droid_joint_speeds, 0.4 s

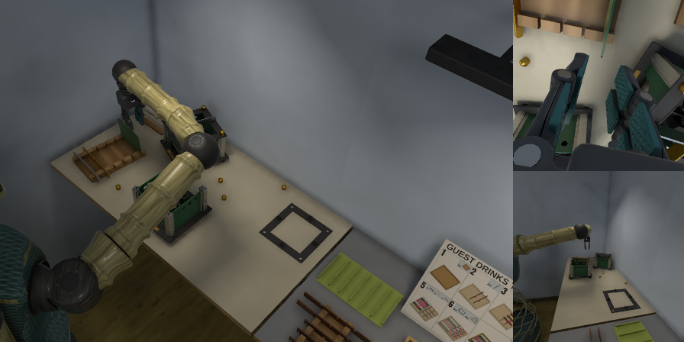R joints 110 41 73 84 -77 -89 4, 857 -256 987, 2 -5 -100, 59 -80 5, 32. Torso joints 536. Base. Camera -675 -595 2332, 69 -7 -72, -2 -100 8

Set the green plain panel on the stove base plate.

[-0.09, -0.09, 0.02, -0.12, -0.03, 0.06, -0.21, 0.71, 0.002, 0.000, 0.000, 0.000]
